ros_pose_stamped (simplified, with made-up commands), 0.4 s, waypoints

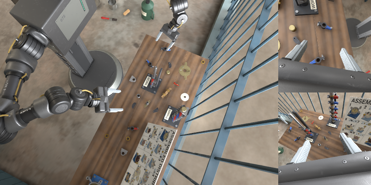R 542 -268 1132, 62 44 -65, 58 -81 0, 80. L 563 236 889, -18 -55 -82, -95 30 0, 89. Base. Camera 719 -394 2016, -12 23 -97, 89 46 0
right_pose: {position: {x: 0.5423, y: -0.2676, z: 1.1318}, orientation: {x: -0.865, y: -0.277, z: -0.397, w: 0.129}}
right_gripper: {position: 0.0803}
left_pose: {position: {x: 0.5634, y: 0.2364, z: 0.8888}, orientation: {x: 0.563, y: -0.769, z: 0.178, w: 0.246}}
left_gripper: {position: 0.0888}
base: {forward: 0.0000, left: 0.0000, turn_left: 0.000}

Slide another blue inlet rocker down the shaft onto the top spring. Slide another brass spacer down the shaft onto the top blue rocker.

right_pose: {position: {x: 0.5368, y: -0.2719, z: 1.1335}, orientation: {x: -0.864, y: -0.277, z: -0.400, w: 0.130}}
left_pose: {position: {x: 0.5603, y: 0.2330, z: 0.8918}, orientation: {x: 0.563, y: -0.770, z: 0.178, w: 0.243}}
base: {forward: -0.0520, left: 0.0044, turn_left: -0.171}
